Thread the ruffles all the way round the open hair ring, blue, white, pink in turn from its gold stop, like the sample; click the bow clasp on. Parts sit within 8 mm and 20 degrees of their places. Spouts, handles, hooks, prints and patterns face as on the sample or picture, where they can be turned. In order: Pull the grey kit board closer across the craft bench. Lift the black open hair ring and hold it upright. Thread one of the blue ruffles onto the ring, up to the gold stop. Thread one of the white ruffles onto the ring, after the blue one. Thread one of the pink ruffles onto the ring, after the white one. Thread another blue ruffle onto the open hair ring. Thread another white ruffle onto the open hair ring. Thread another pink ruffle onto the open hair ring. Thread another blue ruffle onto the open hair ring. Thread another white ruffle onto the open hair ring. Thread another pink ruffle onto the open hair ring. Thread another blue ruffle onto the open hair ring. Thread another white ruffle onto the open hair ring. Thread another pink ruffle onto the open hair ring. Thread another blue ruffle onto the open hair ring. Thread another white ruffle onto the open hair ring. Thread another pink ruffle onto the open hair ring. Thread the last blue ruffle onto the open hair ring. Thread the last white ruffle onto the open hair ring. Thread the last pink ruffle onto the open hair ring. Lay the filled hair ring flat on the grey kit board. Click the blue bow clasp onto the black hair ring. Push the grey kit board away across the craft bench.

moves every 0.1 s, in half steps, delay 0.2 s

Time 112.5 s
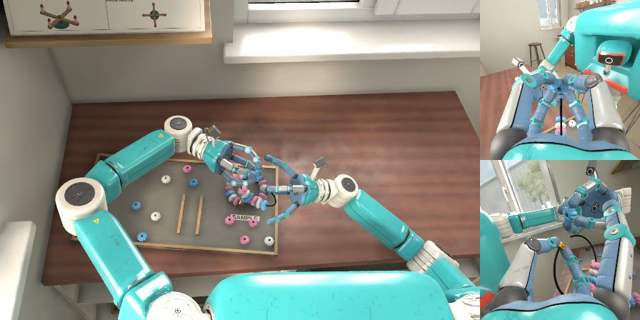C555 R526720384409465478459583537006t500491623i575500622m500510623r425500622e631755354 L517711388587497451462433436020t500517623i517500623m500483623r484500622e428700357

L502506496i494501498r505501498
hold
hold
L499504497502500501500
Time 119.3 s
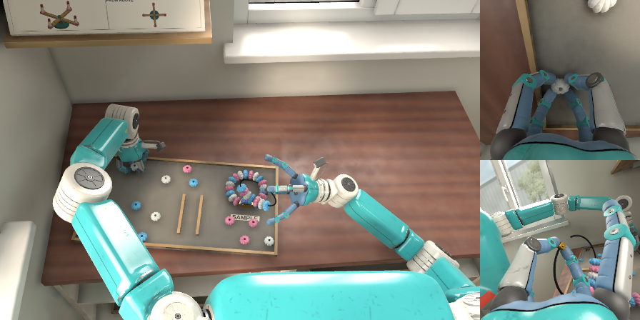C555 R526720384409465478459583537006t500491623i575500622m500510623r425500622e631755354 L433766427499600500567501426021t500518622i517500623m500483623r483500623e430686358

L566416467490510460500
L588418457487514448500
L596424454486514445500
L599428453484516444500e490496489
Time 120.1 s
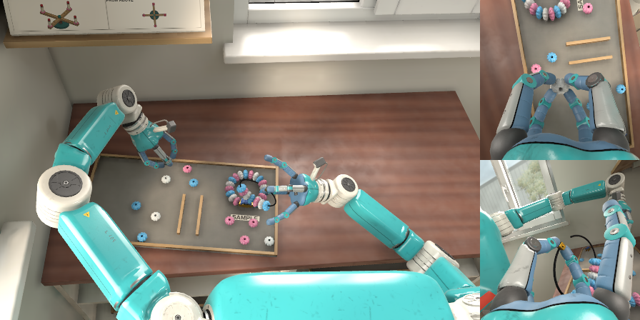C555 R526720384409465478459583537006t500491623i575500622m500510623r425500622e631754354 L466734413556581481540453421021t500518622i517500623m500483623r483500623e423681352

L601432454484514444500
Re500502500 L603432453484516444500e503520508
L604434451485516442500e508526512
L608450448485514442500e510542516
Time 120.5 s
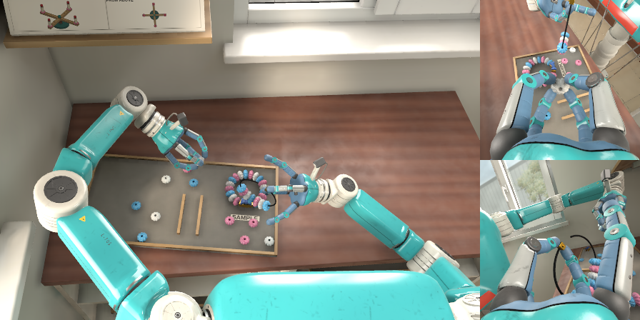C555 R526720384409465478459583537006t500491623i575500622m500510623r425500622e631755354 L488719402581548466508434425021t500518622i517500623m500483623r483500623e423685352

L607468444485514442500e514556517
L594494449488512450500
L574514459491510463500
L547528475495506478500
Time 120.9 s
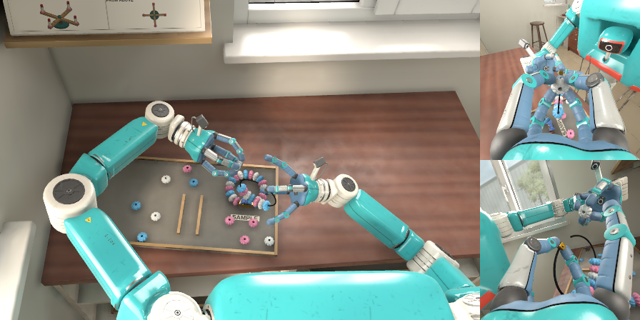C555 R526720384409465478459583537006t500491623i575500622m500510623r425500622e631755354 L509710392588512454475430433021t500518622i517500623m500483623r483500623e425692355

L523532489
L509520495
L502508496
Li494501497m500506498r506501497
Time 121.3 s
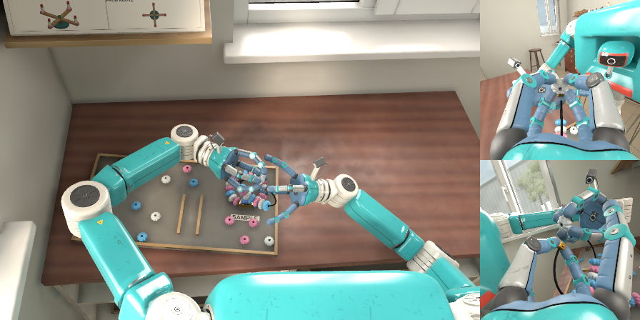C555 R526720384409465478459583537006t500491623i575500622m500510623r425500622e631755354 L520715387586493450459434437021t500518622i517500623m500483623r483500623e429704358

hold
hold
hold
L501502498501500503500
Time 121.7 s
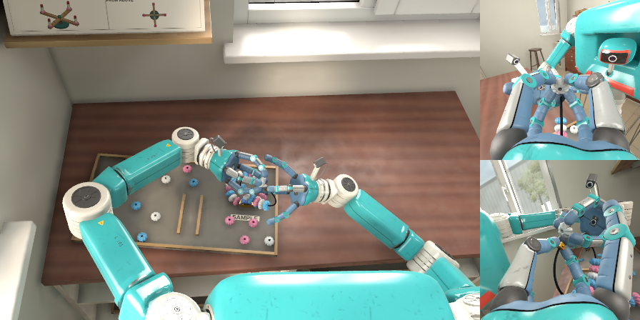C555 R526720384409465478459583537006t500491623i575500622m500510623r425500622e631755354 L520715387587494450459434437021t500518622i517500622m500483623r483500622e429704358

L499508497503498503500
L499510497503498503500i494501498r506501498
L499508497503500503500i494501498r506501498
L500506500i494501498r506501498
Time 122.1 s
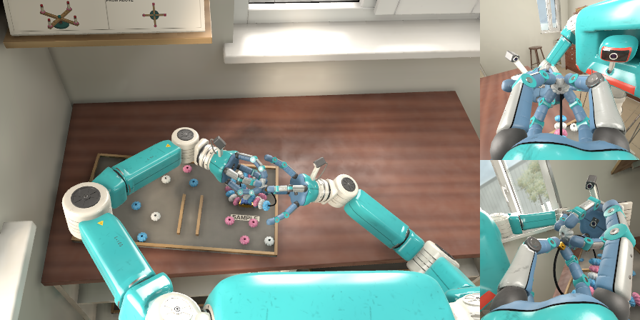C555 R526720384409465478459583537006t500491623i575500622m500510623r425500622e631755354 L520717387587496451461434436021t500518622i517500622m500483623r483500622e429704358

L497502501i494501497r506501497
L496500500i494501497r506501497
L493498501499500497500i494501497r506501497
L492498503498500495500t500496498i495501497r506501497
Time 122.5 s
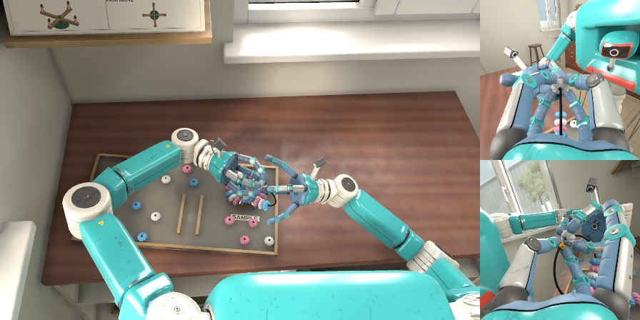C555 R526720384409465478459583537006t500491623i575500622m500510623r425500622e631755354 L519719387587497451461434436021t500518622i517500622m500483623r483500622e429704358

L489498504494500493500i495501498r506501498e502506501
L489500506491502487500i494501498r506501498e507518503
L489502506490502480500i494501498r506501498e510532502
L489504506489502477500i494501498r506501497e511538501
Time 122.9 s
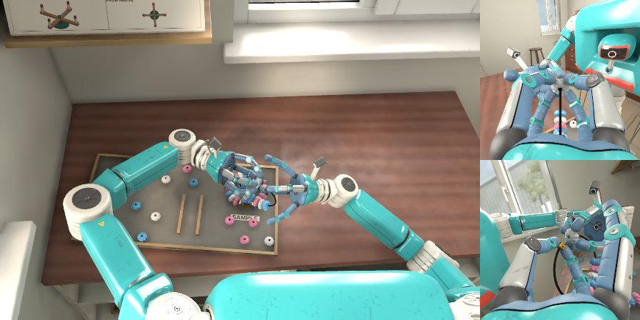C555 R526720384409465478459583537006t500491623i575500622m500510623r425500622e631755354 L517718388587492451458434438021t500517622i517500622m500483623r483500622e429705358

L489504504487502476500i494501498r506501497e512536499
L492502503489500482500i494501498r506501497
L495502502492500488500i494501497r506501497
L496500500497500492500i494501497r506501497
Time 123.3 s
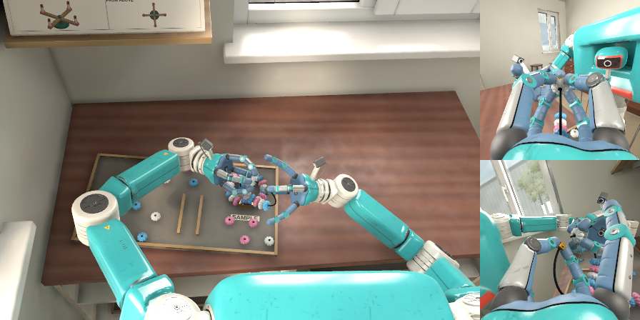C555 R526720384409465478459583537006t500491623i575500622m500510623r425500622e631755354 L515720390583472452446436445021t500517622i517500623m500483623r483500622e432714358

Li494501498r506501498
Li494501498r506501498
Li494501498r506501498
Lt500497499i496501498m500505498r505501498
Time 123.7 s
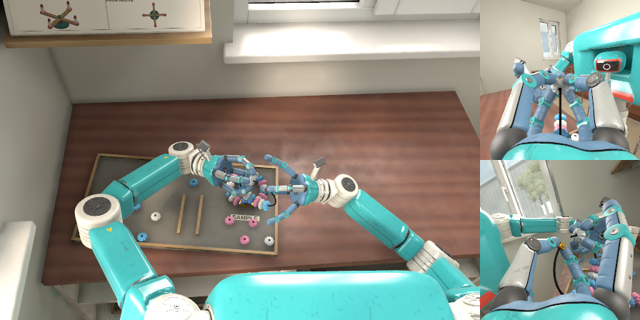C555 R526720384409465478459583537006t500491623i575500622m500510623r425500622e631755354 L514720390582468452444438446021t500517622i517500623m500483623r483500622e432715358

Lt500499499i499500499m500502499r502500499
L498498499t500501500i501500500m500499500r499500500
Lt500502500i502500500m500498500r498500500
L498498499t500503500i503500500m500497500r497500500
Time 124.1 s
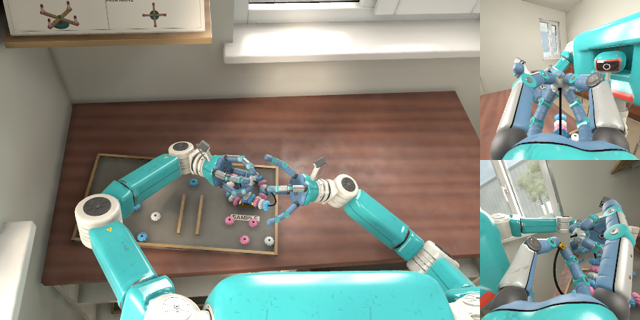C555 R526720384409465478459583537006t500491623i575500622m500510623r425500622e631755354 L514720390582468452444438446023t500518622i518500623m500482623r482500623e432715358

L489502506
L474504514499500502500i503500500m500496500r498500500
L451502526505500509500t500501501i503500500r498500500
L432502537509500518500t500501501
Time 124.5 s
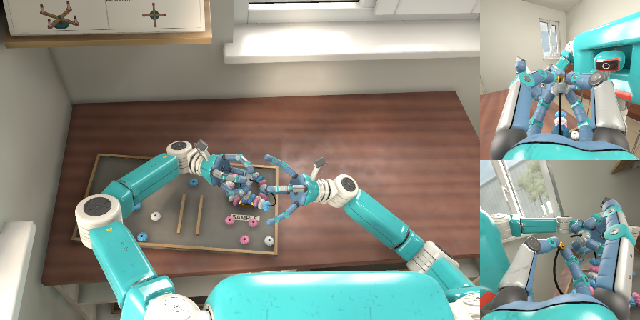C555 R526720384409465478459583537006t500491623i575500622m500510623r425500622e631755354 L511721392582468452444437446028t500521622i521500623m500479623r479500623e432716358

L429508544514496533500t500501501
L434520547516492547500t500501500r499500500
L446528545517488559500e496440509
L458534542519486564500e496434505
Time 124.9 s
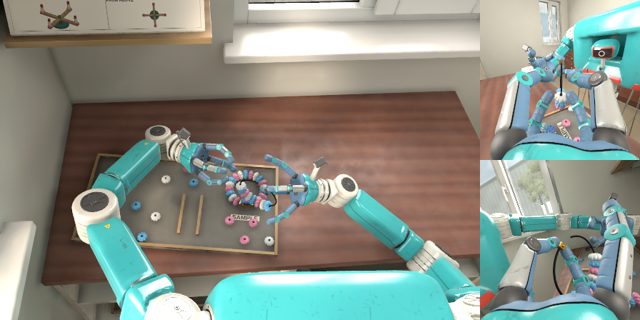C555 R526720384409465478459583537006t500491623i575500622m500510623r425500622e631755354 L497724401588493453461431439032t500522623i523500623m500477623r478500623e431709359

L463538542518484566500
L464540540518484566500
L464538540518484566500
L467538538518484566500
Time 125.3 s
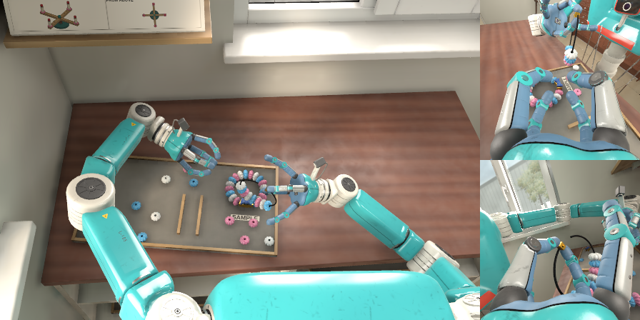C555 R526720384409465478459583537006t500491623i575500622m500510623r425500622e631755354 L488734411584541464503431427032t500523623i523500623m500477623r477500623e431696360

L471538535518484566500
L470536532518484566500
L471536529518486566500e519450507
L472536527518486566500e528450511
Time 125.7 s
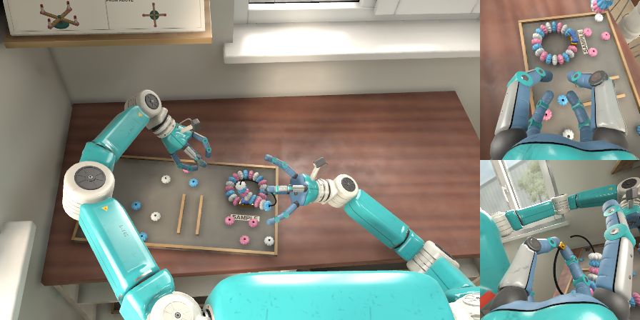C555 R526720384409465478459583537006t500491623i575500622m500510623r425500622e631755354 L481743418561576479537449422032t500523623i523500623m500477623r477500623e432688360

L475536526516484565500e537456515
L477532522515484562500
L482524516513490548500
L487514509510494531500
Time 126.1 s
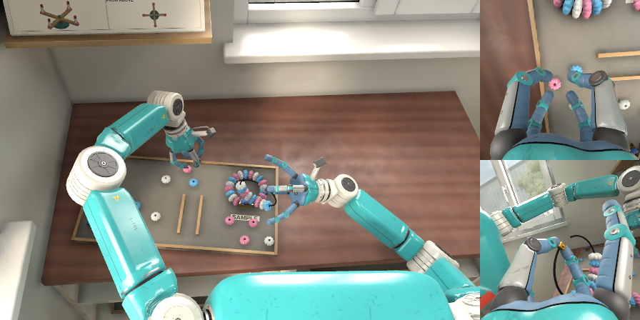C555 R526720384409465478459583537006t500491623i575500622m500510623r425500622e631755354 L474752425520598494562483424032t500523623i523500623m500477623r477500623e438678363

L492506503506496516500
L498500499
hold
hold
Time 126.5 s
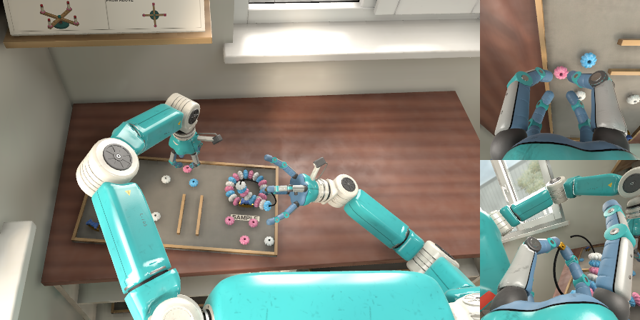C555 R526720384409465478459583537006t500491623i575500622m500510623r425500622e631755354 L471756427499600501567501426032t500523623i523500623m500477623r477500623e443675365

L501510494
L500524491
L499534493
L500534496
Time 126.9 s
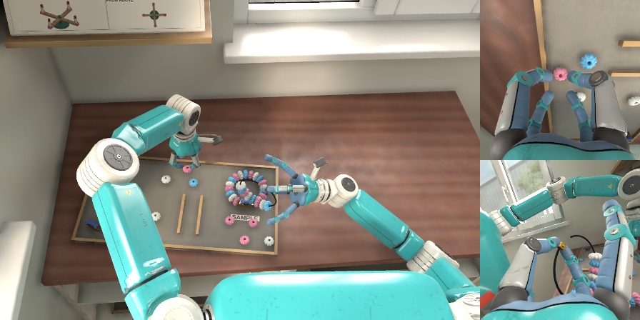C555 R526720384409465478459583537006t500491623i575500622m500510623r425500622e631755354 L471757427499600501567501426032t500523623i523500623m500477623r477500623e443675365

L502530496
L499524497
L499512497
L501502498
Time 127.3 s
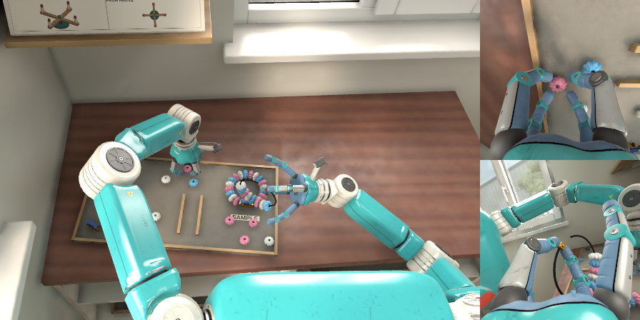C555 R526720384409465478459583537006t500491623i575500622m500510623r425500622e631755354 L471766426499600500567501426032t500523623i523500623m500477623r477500623e443680366

hold
Lt500501501
Lt500497501i497500501m500504500r503500501
L501500498500502500500t500496501i496500501m500505500r504500501
L500500500500504500500t500495500i495500500m500506500r504500500
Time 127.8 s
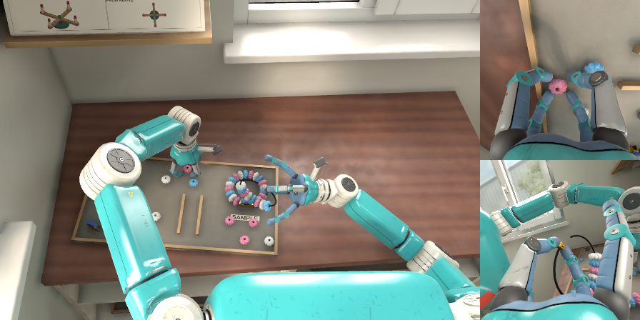C555 R526720384409465478459583537006t500491623i575500622m500510623r425500622e631755354 L471766426499600500567501426031t500522623i523500623m500477623r478500623e443680366

Lm500503499r503500499
Lt500494497i493500497m500506497r507500497
Lt500493497i492500497m500508497r508500497
L498498499i493500497
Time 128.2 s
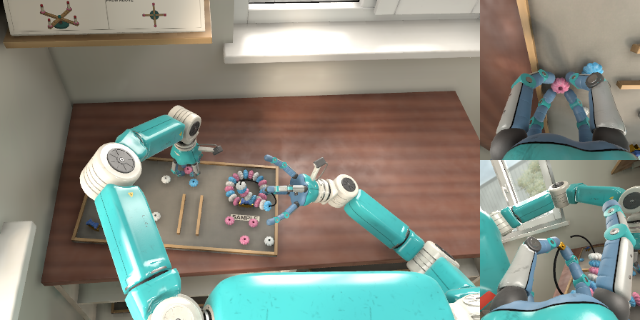C555 R526720384409465478459583537006t500491623i575500622m500510623r425500622e631755354 L472766426500600500566500425022t500519623i518500623m500483622r482500623e444680367

L499478497m500506498
L502454496499502497500
L517424483495506478500
L533406467487510457500e461474471
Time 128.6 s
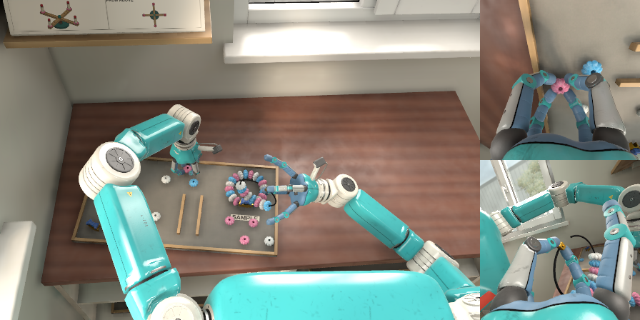C555 R526720384409465478459583537006t500491623i575500622m500510623r425500622e631755354 L472762426500600500566500425020t500518623i517500623m500484623r483500622e443678366

L543402454483514441500
L554406446482518434500
L556410442483518433500
L556410442483516433500
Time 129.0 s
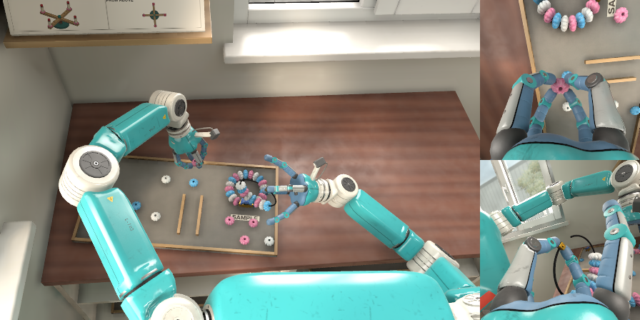C555 R526720384409465478459583537006t500491623i575500622m500510623r425500622e631755354 L482742417538592487551468421020t500518623i517500623m500484623r483500622e433675359

L558412441481516432500
L558414441481518432500e479526488
L560418442481518432500
L565424440481518432500
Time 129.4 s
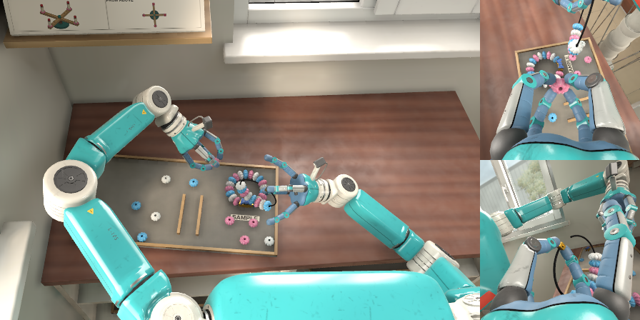C555 R526720384409465478459583537006t500491623i575500622m500510623r425500622e631755354 L495722404575559470517439423020t500518623i517500623m500484623r483500622e426680354

L576448440481518432500
L586472443482516434500e511568518
L576498454483512446500
L557516467487508461500
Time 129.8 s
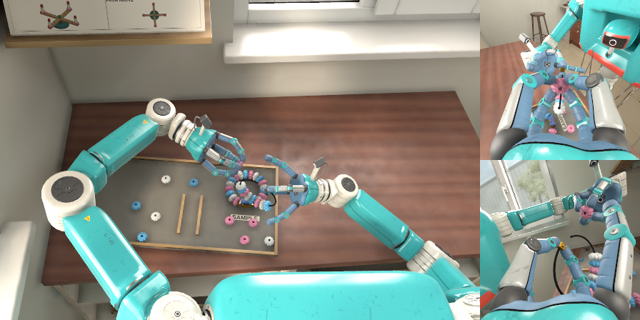C555 R526720384409465478459583537006t500491623i575500622m500510623r425500622e631755354 L509710393588518456480431430020t500518623i517500623m500484623r483500622e425688354

L536528479495506478500
L518532489
L508520497
hold
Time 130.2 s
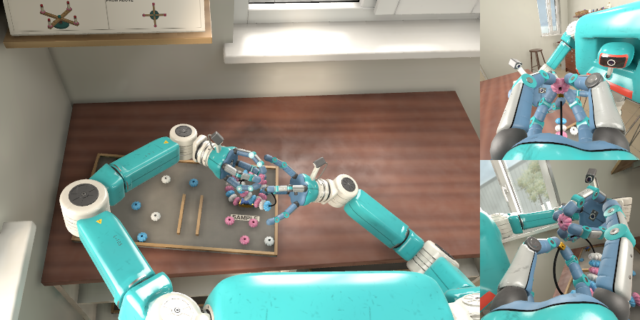C555 R526720384409465478459583537006t500491623i575500622m500510623r425500622e631755354 L519713387587493450459434437020t500518623i517500623m500484623r483500622e428701358

hold
L499498497
hold
hold
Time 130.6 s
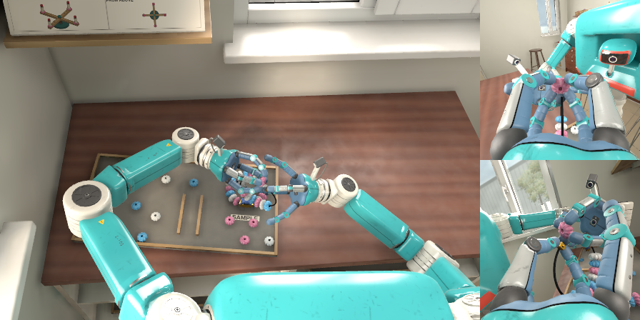C555 R526720384409465478459583537006t500491623i575500622m500510623r425500622e631755354 L520715387587493451459434437020t500518623i517500623m500484623r483500622e429703358

Lt500496499m500507497
L499498497
hold
hold
hold
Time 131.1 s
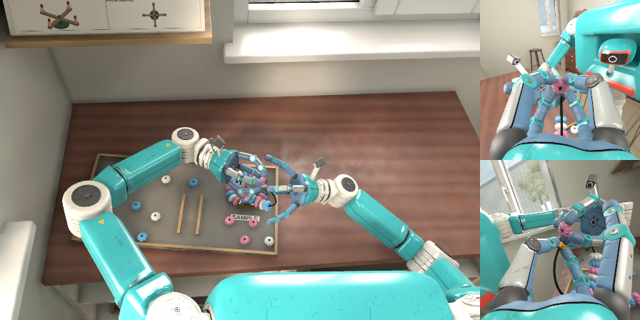C555 R526720384409465478459583537006t500491623i575500622m500510623r425500622e631755354 L520716387587493451459434437020t500518623i517500623m500484622r483500622e429703358

L502504496501500503500
L502510496
L501510498503500503500
L500508500503500503500
L498504499
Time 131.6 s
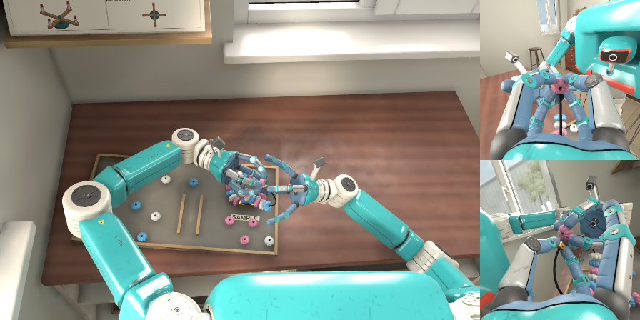C555 R526720384409465478459583537006t500491623i575500622m500510623r425500622e631755354 L520717386587495451460434437020t500518623i517500623m500484622r483500622e429703358

L496502498
L496500500
L495498502
L492498503497500497500
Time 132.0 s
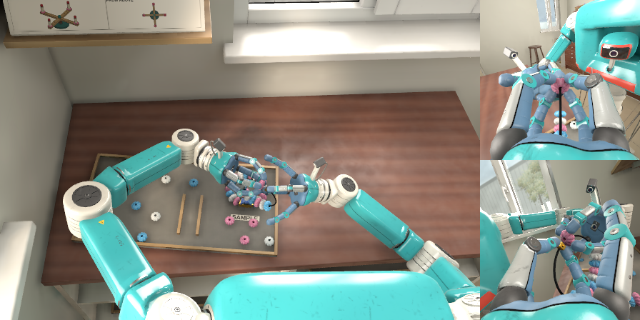C555 R526720384409465478459583537006t500491623i575500622m500510623r425500622e631755354 L519719387587496450461434436020t500518623i517500623m500484622r483500622e429704358

L489498504495500491500
L489500506491500485500e504518500
L489502506490500480500
L489504506489502477500
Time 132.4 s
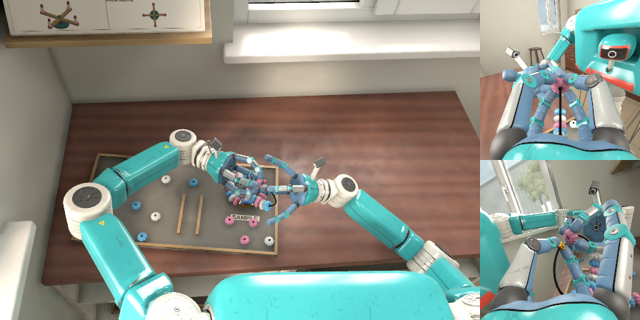C555 R526720384409465478459583537006t500491623i575500622m500510623r425500622e631755354 L518719388587493451459434437020t500518623i517500623m500484622r483500622e429705358

L489506504489502477500
L491504505489502482500
L495502502491502487500
hold
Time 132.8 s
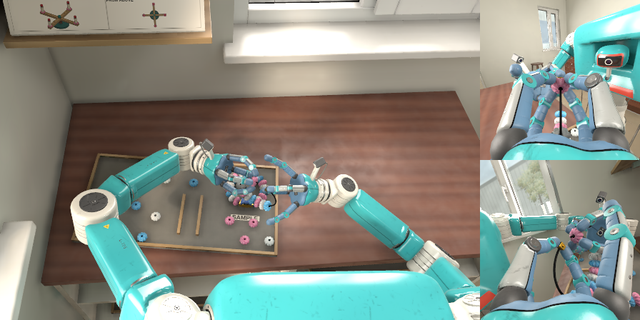C555 R526720384409465478459583537006t500491623i575500622m500510623r425500622e631755354 L515720389583473452447437444020t500518623i517500623m500484622r483500622e432714358

L499498497499500497500
hold
hold
Lt500497499i496500499m500505498r505500498
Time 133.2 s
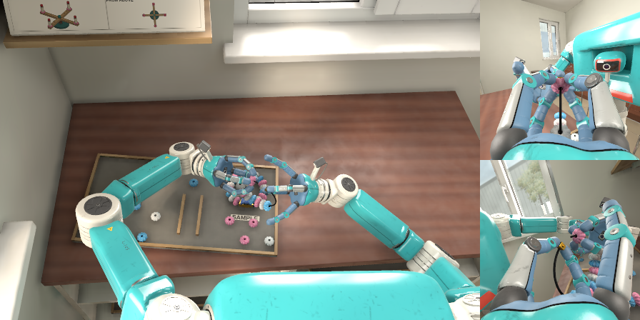C555 R526720384409465478459583537006t500491623i575500622m500510623r425500622e631755354 L514720390581468452443437446020t500518623i517500623m500484622r483500622e432715358

L498496499t500499499i499500499m500502499r502500499
Lt500501500i501500500m500499500r499500500
L497498501t500502500i502500500m500498500r498500500
L486502507t500503500i503500500m500497500r497500500
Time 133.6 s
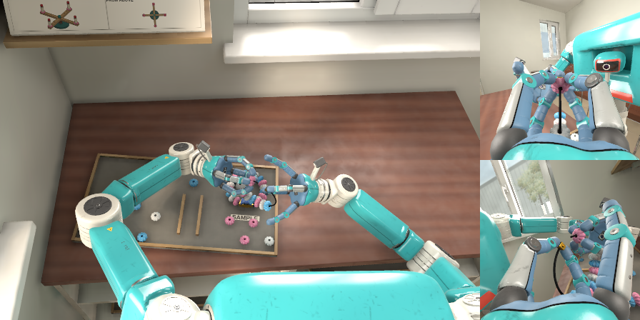C555 R526720384409465478459583537006t500491623i575500622m500510623r425500622e631755354 L514720390582468452443437446021t500519623i518500623m500484623r483500623e432715358

L468506516502500501500t500504500i504500500m500496500r496500500
L442504530507500510500i503500500m500496500r497500500
L418500539513498524500i502500500e489460504
L401506529524498540500m500498500r498500500e477440498
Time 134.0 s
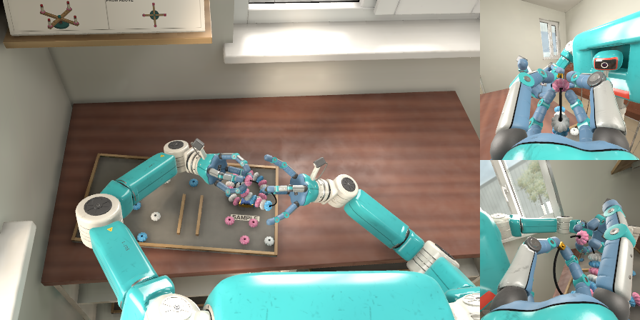C555 R526720384409465478459583537006t500491623i575500622m500510623r425500622e631755354 L509722393582469452444437446029t500522623i521500623m500480623r479500623e432716358

L390516513531500552500i501500500m500498500e468432488
L388524499536500561500
L391528492539500564500
L391532489538500566500
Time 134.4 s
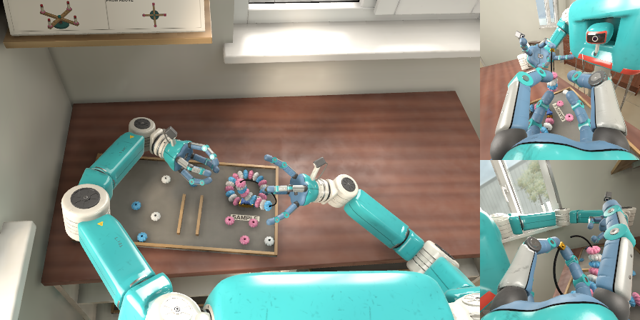C555 R526720384409465478459583537006t500491623i575500622m500510623r425500622e631755354 L487725398586505450465434433032t500523623i522500623m500478623r477500623e428705357

L391532487538502566500
L393532488538502566500e464436448
L395532489538500566500
L404536489540500567500
